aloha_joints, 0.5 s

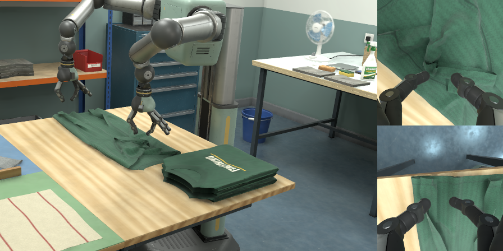R joints 99 41 -120 100 -65 2 -47, 520 -251 91, -1 -1 -100, -97 -26 1, 27, tips 0 -23 145, 23 103 129, 0 21 146, -23 102 129. L joints 94 44 -123 137 -67 -19 -31, 316 201 76, 0 1 -100, 87 -50 -1, 31, tips 0 25 145, 23 -103 129, 0 -23 146, -23 -103 129. Torso joints 781. Base. Camera 941 1942 733, -41 -86 -32, -91 40 8
[1.646, 0.767, -2.142, 2.396, -1.168, -0.333, -0.545, 0.25, 0.000, 0.025, 0.145, 0.023, -0.103, 0.129, 0.000, -0.023, 0.146, -0.023, -0.103, 0.129, 1.720, 0.714, -2.098, 1.746, -1.135, 0.037, -0.821, 0.21, 0.000, -0.023, 0.145, 0.023, 0.103, 0.129, 0.000, 0.021, 0.146, -0.023, 0.102, 0.129, 0.781, 0.000, 0.000, 0.000]

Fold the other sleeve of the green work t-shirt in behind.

[1.612, 0.731, -2.180, 2.352, -1.122, -0.373, -0.839, 0.25, 0.000, 0.026, 0.145, 0.023, -0.103, 0.129, 0.000, -0.023, 0.146, -0.023, -0.102, 0.130, 1.718, 0.714, -2.099, 1.744, -1.133, 0.036, -0.822, 0.21, 0.000, -0.023, 0.145, 0.023, 0.102, 0.130, 0.000, 0.022, 0.146, -0.023, 0.103, 0.129, 0.782, 0.000, 0.000, 0.000]
